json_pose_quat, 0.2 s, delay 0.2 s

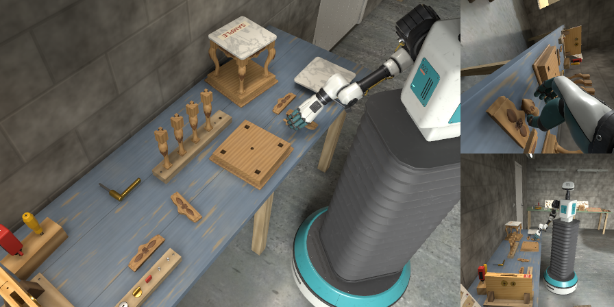R 252 -352 39, 42 -39 -82, 68 73 0, 45, tips 15 18 124, 21 77 125, 4 79 125, -12 77 122, -27 79 110. Base. Camera 748 694 1268, -13 -60 -79, -98 21 0
{"arm": {"position": [0.252, -0.352, 0.039], "rotation": [0.282, 0.347, 0.887, -0.111], "gripper": 0.045, "thumb": [0.015, 0.018, 0.124], "index": [0.021, 0.077, 0.125], "middle": [0.004, 0.079, 0.125], "ring": [-0.012, 0.077, 0.122], "little": [-0.027, 0.079, 0.110]}, "base": [0.000, 0.000, 0.000]}

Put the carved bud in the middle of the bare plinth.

{"arm": {"position": [0.262, -0.341, 0.026], "rotation": [0.281, 0.347, 0.888, -0.111], "gripper": 0.042, "index": [0.021, 0.075, 0.125], "middle": [0.004, 0.076, 0.125], "ring": [-0.012, 0.076, 0.122], "little": [-0.027, 0.078, 0.110]}}
